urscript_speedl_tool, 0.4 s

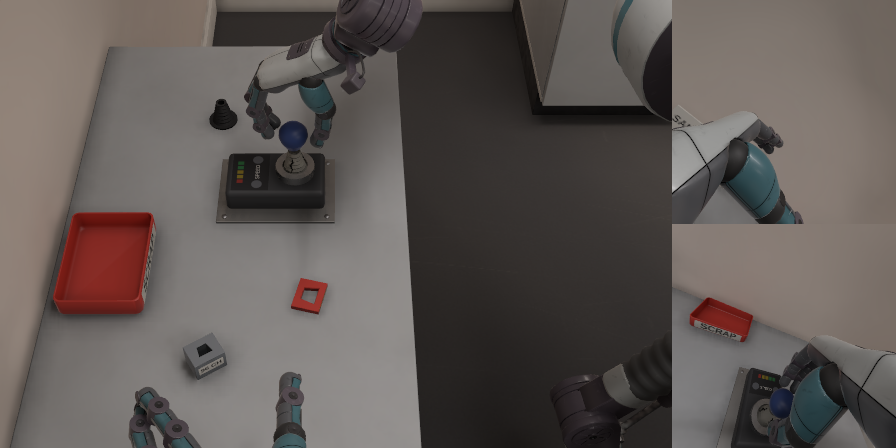R -64 916 919, 0 100 -2, -95 1 32, 52, tips 22 22 153, 30 94 155, 6 94 155. L -112 778 415, -32 6 95, 92 25 29, 119, tips 21 13 152, 30 -130 154, 6 -130 154. Camera 1050, 0 78 63, 100 0 0

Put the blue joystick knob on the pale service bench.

speedl(in_tool([-0.003, 0.008, -0.002, -0.02, 0.00, 1.59]), a=5) # right
rq_move(143) # right
set_thumb([0.000, 0.000, 0.000]) # right
set_index([0.000, 0.000, 0.000]) # right
set_middle([0.000, 0.000, 0.000]) # right
speedl(in_tool([0.000, 0.000, 0.000, 0.00, 0.00, 0.00]), a=5) # left
rq_move(0) # left
set_thumb([0.000, 0.000, 0.000]) # left
set_index([0.000, 0.000, 0.000]) # left
set_middle([0.000, 0.000, 0.000]) # left
